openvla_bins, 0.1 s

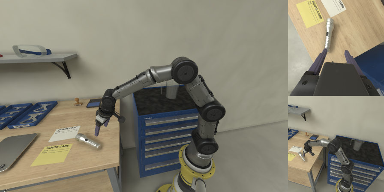R -230 179 561, -38 72 58, 37 -45 81, 60. Camera 534, 0 -88 -48

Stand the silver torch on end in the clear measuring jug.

123 136 123 128 128 128 191
